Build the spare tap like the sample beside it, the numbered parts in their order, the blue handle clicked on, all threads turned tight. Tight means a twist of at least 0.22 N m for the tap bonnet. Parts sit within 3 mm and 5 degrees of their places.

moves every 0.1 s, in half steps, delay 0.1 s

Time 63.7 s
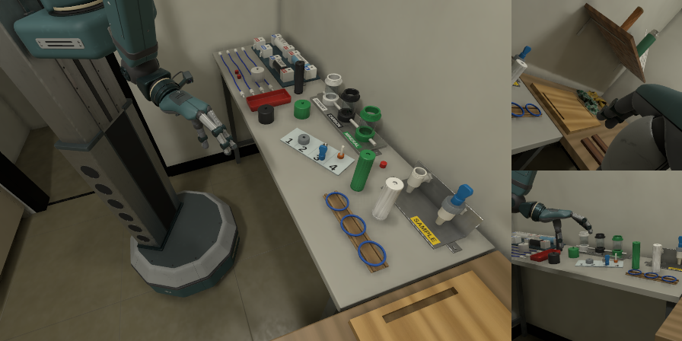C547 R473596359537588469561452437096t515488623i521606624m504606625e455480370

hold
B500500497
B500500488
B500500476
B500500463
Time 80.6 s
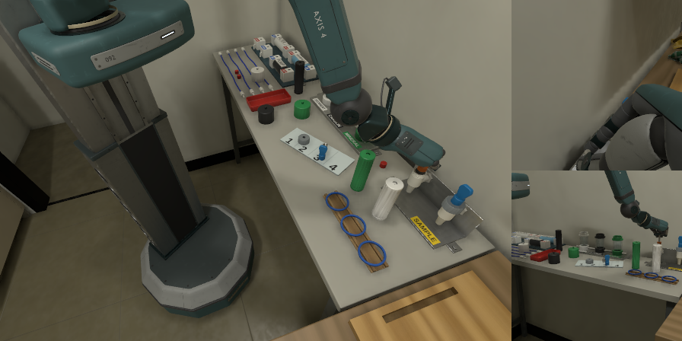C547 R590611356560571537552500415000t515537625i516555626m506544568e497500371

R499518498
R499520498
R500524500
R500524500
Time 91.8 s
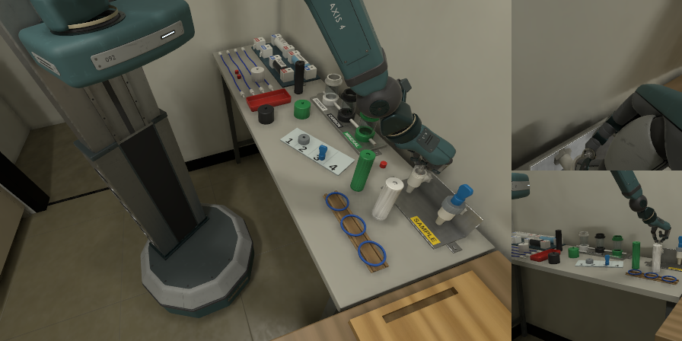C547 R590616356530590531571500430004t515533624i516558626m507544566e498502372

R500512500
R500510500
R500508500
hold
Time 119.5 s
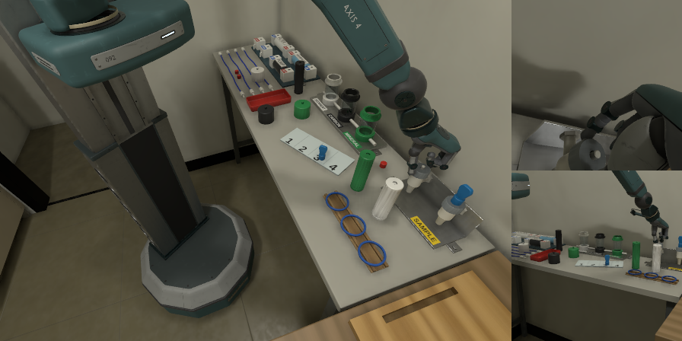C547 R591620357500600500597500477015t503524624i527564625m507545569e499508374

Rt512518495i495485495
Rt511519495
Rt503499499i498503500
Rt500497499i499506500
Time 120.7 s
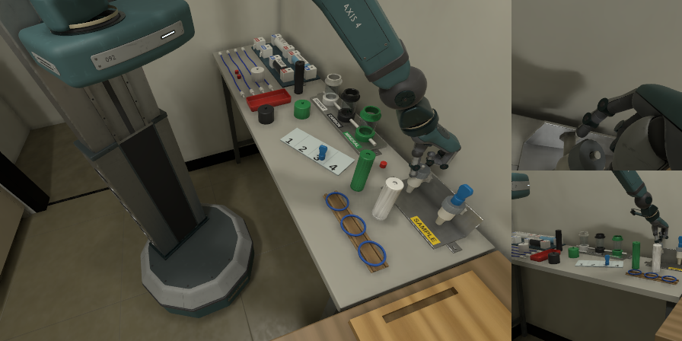C547 R591620357500600500597500477012t495527624i534563625m507545569e499508374

Rt515511500i493488497
Ri492489496
Rt515511498i492489495
R500502500t515513498i491489495
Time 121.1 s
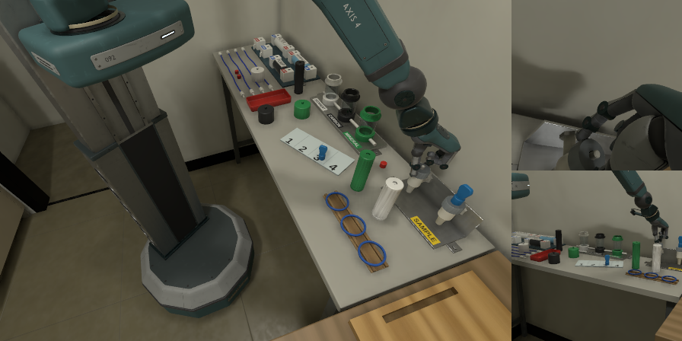C547 R591620357500600500597500477009t498528625i532560625m507545569e499508374

Rt515514497i491489495
Rt516515496i492488495
Rt515517495i493487494
Rt513518495i494485495
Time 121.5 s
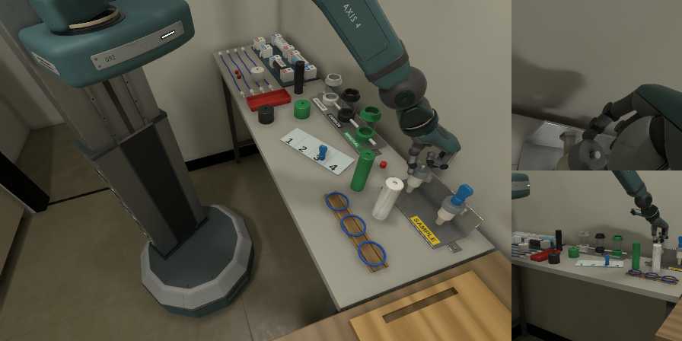C547 R591620357500600500597500477017t506523625i523566625m507545569e499508374

Rt511519495
Rt503500499i496501500
Rt501497499i498504500
Rt500496500i500505500
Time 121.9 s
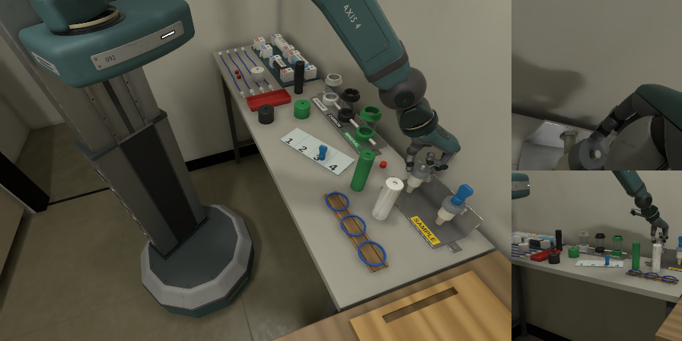C547 R591620357500600500597500477021t514521624i515569625m507545569e499508374

Rt496498500i505503500
Rt488502500i512499500
Rt483507500i517493500
Rt484510500i514491500
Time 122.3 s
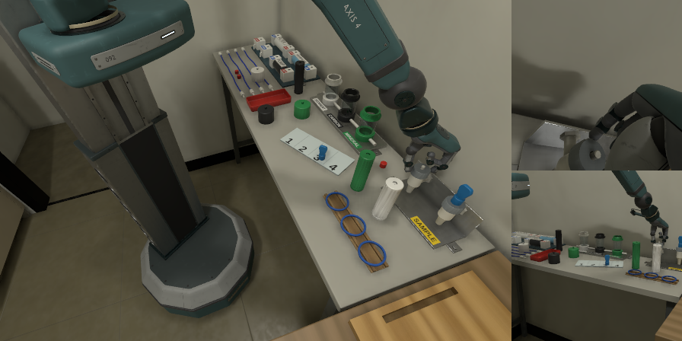C547 R591620357500600500597500477026t509518624i521573625m507545569e499508374

Rt493510500i506491499
Rt504513500i497488498
Rt512516499i492485496
Rt515512499i492488496
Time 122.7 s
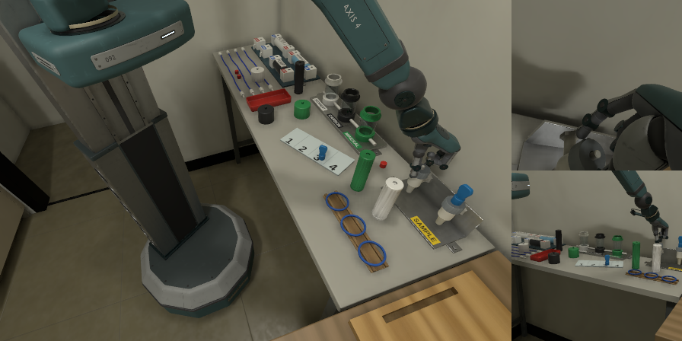C547 R591620357500600500597500477010t495528624i533561625m507545569e499508374

Rt515511499
Rt515511499
Rt514513498i492489495
Rt515514497i492489495
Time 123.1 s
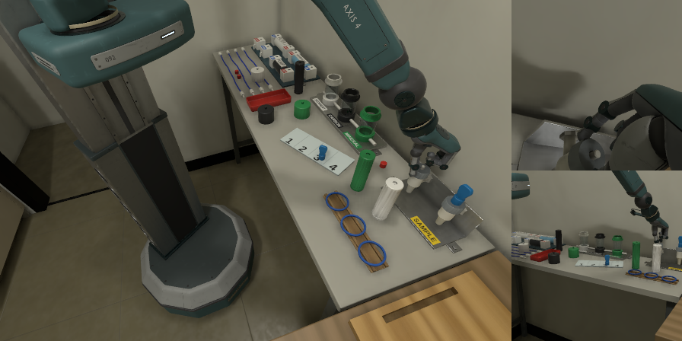C547 R591620357500600500597500477012t499527625i530561625m507545569e499508374

Rt515515496i491488495
Rt515516496i492487495
Rt514517495i493486495
Rt512519495
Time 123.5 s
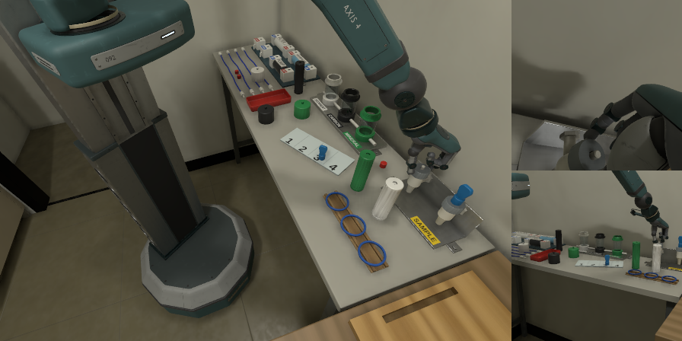C547 R591620357500600500597500477018t506523625i523566625m507545569e499508374

Rt504501499i496501500
Rt502498499i499503500
Rt501497499i499505500
Rt499498500i503504500
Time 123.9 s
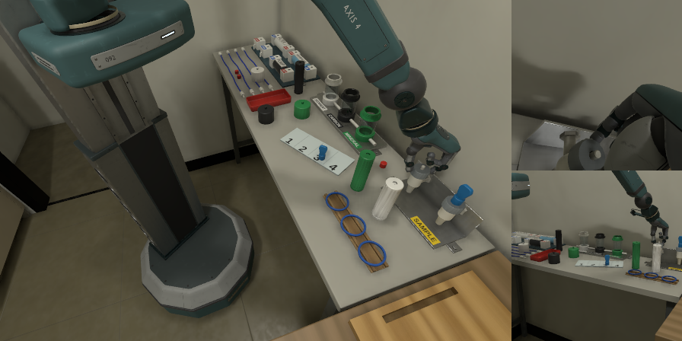C547 R591620357500600500597500477022t514520624i515570625m507545569e499508374

Rt491500500i509501500
Rt484504500i515496500
Rt482509500i516491500
Rt489510500i510491500
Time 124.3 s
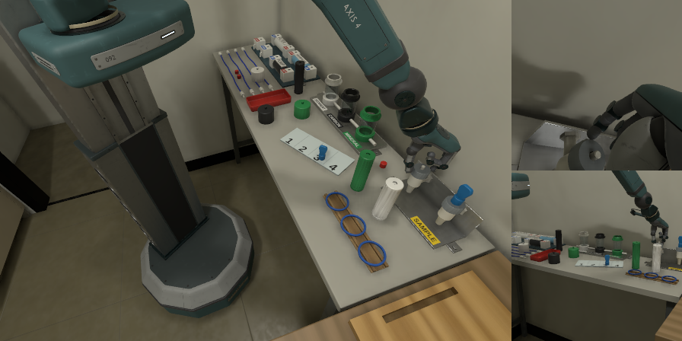C547 R591620357500600500597500477025t508519624i521573625m507545569e499508374

Rt500512500i501489499
Rt509515499i493486496
R500500500t513517498i491484495
Rt515511500i493488496
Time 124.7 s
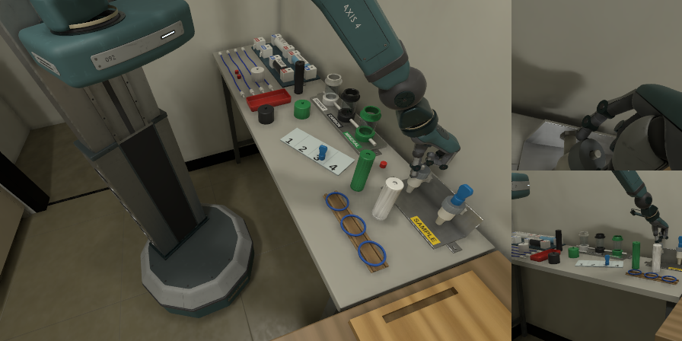C547 R591620357500600500597500477009t496529624i532561625m507545569e499508374

Rt515511499i493489496
Rt515511498i491489495
Rt515512497i491489495
Rt516514497i491488495
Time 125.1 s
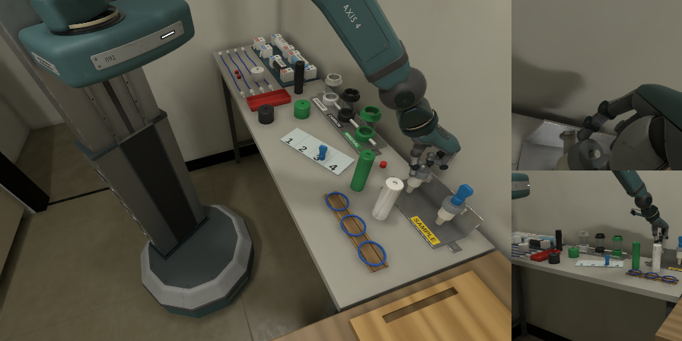C547 R591620357500600500597500477011t499527625i531561625m507545569e499508374

Rt515515496i492488495
Rt515517496i493487495
Rt513518495i495485495
Ri497484495
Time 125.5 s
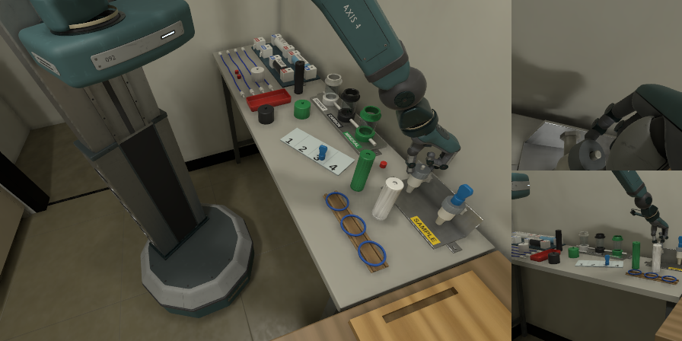C547 R591620357500600500597500477019t509522625i520567625m507545569e499508374

Rt503500499i497502500
Rt500497499i498505499
Rt499497500i501505500
R499500498t493499500i506502500
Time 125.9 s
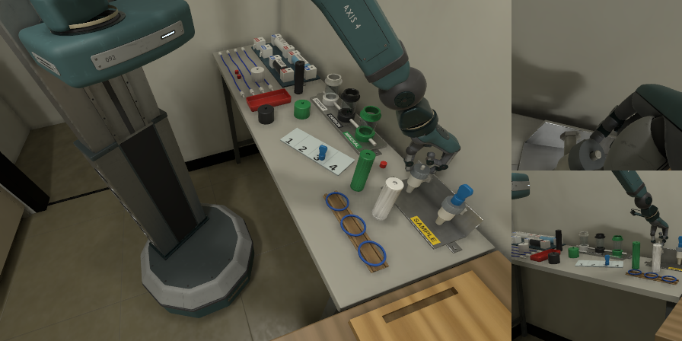C547 R591621357500600500597500477022t515520624i515570625m507545569e499508374

Rt486502500i513498500
Rt482507500i517493500
R500500500t485509500i513492500
Rt495511500i504490500
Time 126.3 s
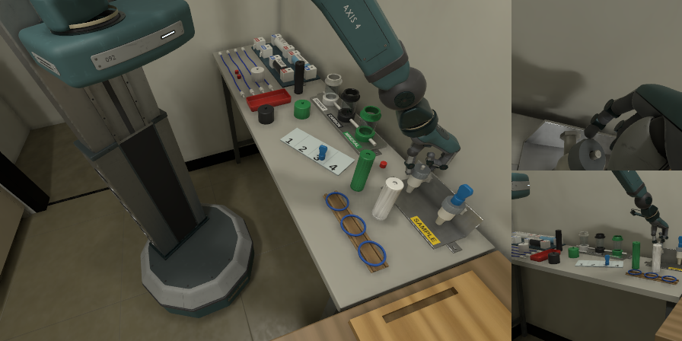C547 R591621357500600500597500477022t501521624i528570625m507545569e499508374

Rt507514499i496487497
Rt513517498i491484495
Rt515511500i492488496
hold
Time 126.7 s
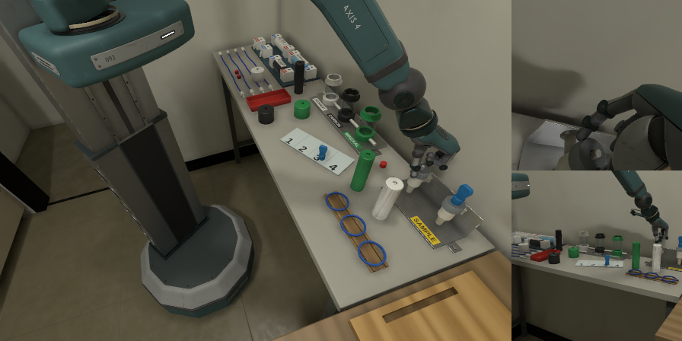C547 R591621357500600500597500477008t496530624i532560625m507545569e499508374

Rt515511499i492489496
Rt515512498i492489495
Rt516513497i492488495
Rt516514496i492488495
